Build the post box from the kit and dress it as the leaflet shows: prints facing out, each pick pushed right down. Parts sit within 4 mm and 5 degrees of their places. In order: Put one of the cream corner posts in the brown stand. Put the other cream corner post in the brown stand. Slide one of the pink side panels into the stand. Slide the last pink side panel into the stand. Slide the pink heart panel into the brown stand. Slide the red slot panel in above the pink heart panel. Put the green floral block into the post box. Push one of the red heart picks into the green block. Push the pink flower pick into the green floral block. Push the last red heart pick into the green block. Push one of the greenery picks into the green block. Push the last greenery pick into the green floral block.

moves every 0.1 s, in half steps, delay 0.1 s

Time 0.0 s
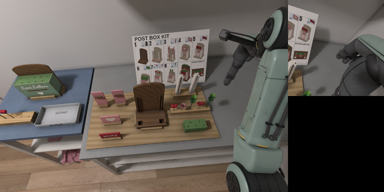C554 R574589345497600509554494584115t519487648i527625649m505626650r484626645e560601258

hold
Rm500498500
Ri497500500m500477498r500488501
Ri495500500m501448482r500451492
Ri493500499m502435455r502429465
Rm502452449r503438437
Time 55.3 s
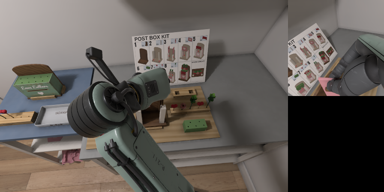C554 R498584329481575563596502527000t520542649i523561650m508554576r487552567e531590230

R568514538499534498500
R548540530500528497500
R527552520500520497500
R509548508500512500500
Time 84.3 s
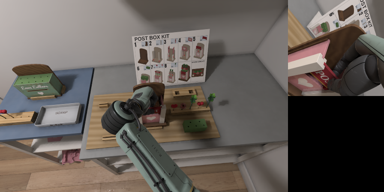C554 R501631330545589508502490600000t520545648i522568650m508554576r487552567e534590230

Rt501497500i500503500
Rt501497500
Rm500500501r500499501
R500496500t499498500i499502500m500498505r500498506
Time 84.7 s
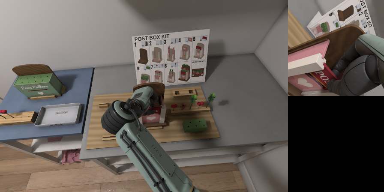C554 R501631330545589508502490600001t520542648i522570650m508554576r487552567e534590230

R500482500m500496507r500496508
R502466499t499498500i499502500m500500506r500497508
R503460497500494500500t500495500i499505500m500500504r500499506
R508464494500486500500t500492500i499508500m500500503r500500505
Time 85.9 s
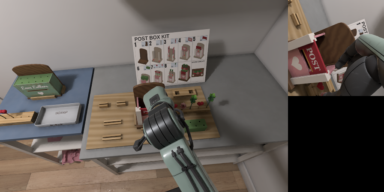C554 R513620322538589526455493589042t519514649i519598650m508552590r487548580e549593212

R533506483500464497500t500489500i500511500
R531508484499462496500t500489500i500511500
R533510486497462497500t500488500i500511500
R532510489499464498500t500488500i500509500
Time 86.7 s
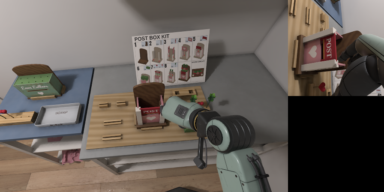C554 R526623317521588543414496551080t519488648i519623649m508552590r487548580e550591197

R534514498499462496500
R536516499499462496500
R537518501500464497500
R538520502499464496500
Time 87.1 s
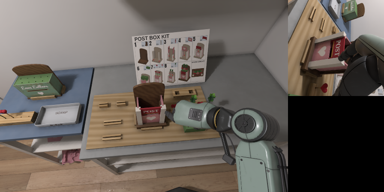C554 R533626317510587549403498524081t519487648i519623649m508552590r487548580e547592202

R539522506499464496500
R539526509497466497500
R546534514499474498500
R551542518499482498500
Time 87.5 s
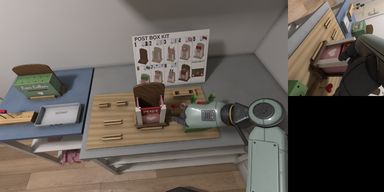C554 R542631318498586550400499498081t519487648i519623649m508552590r487548580e548593212

R552558522
R548570523
R532564517
R515550508500500497500
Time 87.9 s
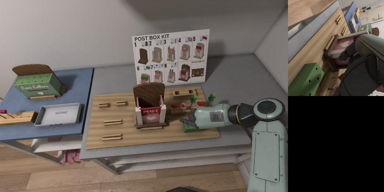C554 R552645323495587550400499492081t519487648i519623649m508552590r487548580e551592221

R504528502
R502508499
hold
R500500500
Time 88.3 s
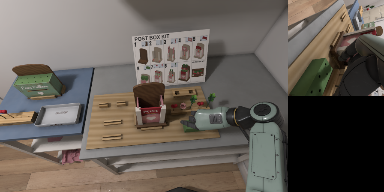C554 R553650323496587550400500492081t519487648i519623649m508552590r487548580e552592223

R500504500
R500520500
R500536500
R500538500
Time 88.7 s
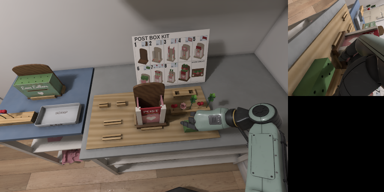C554 R553653323496587550400500492081t519487648i519623649m508552590r487548580e552592223

R500532500
R500518500500502500500
R500506500
hold
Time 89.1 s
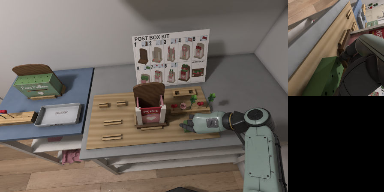C554 R553659323496587550400500493081t519487648i519623649m508552590r487548580e553592224

Rt500501501i500498501
Rt500504501i500495501
Rt500505501
Rt500506501i500495500
Ri500495500
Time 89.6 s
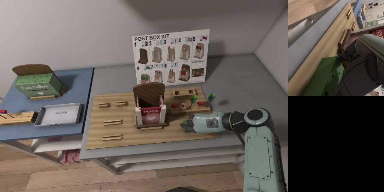C554 R553659323497587550400500493076t519490648i519619650m508552590r487548580e553592224

Ri500495500
Ri500495500
Ri500498500
Rt500499500i500497501
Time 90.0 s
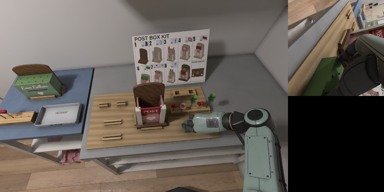C554 R553659323497587550400500493070t519493649i519613650m508552590r487548580e553592224

Rt500503501i500493501m500500497r500500498
Rt501511503i501485501m500499496r500500496
Rt501513502
Rt500514502m500500496r500500496
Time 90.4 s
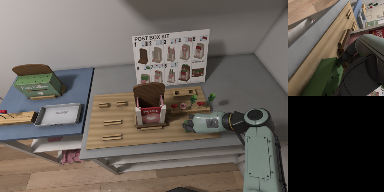C554 R553659323497587550400500493069t519493649i519609651m508552587r487548578e553592224

Rm500500496r500500497
Rt499512502m500500496r500500497
Rm500500496r500501497
hold
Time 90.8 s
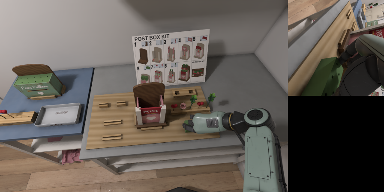C554 R553659323497587550400500493066t519495649i520609650m508551583r487548573e553592224

R500496500m500500496r500501497
R500476500
R497452500m500501497r500501497
R493428501
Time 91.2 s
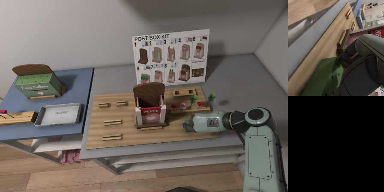C554 R554656324497587550400500493067t519495649i520609650m508551578r487550570e552592223

R487410503
R475402508m500502499r500501499
R462400511
R449406514
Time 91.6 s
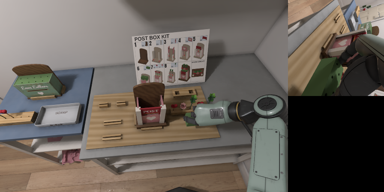C554 R550638324497587550400500493067t519495649i520609650m508553576r487551568e552592222

R437412518
R424422521
R415432523
R408446524
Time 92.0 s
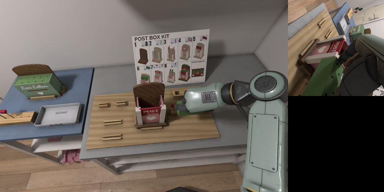C554 R537618328497587550400501493068t519495649i520609650m508554576r487551568e551592226

R402458526
R396472529500500503500
R396486529
R405508524501500502500
